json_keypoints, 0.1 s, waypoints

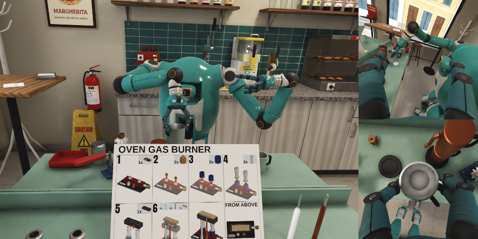R 524 13 175, 41 15 -90, 34 -94 0, 59, tips 0 -37 145, 12 39 146, -12 38 146. L 309 283 352, 22 -97 -7, -94 -23 24, 126, tips 0 75 145, 12 -74 147, -12 -74 147. Base. Camera 1465 152 570, -93 -13 -35, -15 99 4
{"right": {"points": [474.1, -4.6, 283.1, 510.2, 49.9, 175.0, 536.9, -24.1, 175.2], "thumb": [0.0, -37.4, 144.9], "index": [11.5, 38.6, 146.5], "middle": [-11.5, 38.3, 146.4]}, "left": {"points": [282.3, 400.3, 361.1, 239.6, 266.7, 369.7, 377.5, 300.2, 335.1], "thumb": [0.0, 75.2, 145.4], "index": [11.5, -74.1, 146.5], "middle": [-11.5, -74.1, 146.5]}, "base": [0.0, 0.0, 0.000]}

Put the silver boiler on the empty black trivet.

{"right": {"points": [465.7, 15.1, 267.7, 500.3, 65.7, 159.6, 526.3, 6.9, 159.5], "thumb": [0.0, -19.4, 140.8], "index": [11.5, 23.7, 144.4], "middle": [-11.5, 23.5, 144.4]}, "left": {"points": [282.4, 400.4, 361.4, 239.6, 266.9, 370.0, 377.5, 300.4, 335.4]}, "base": [0.1, 0.2, 0.000]}
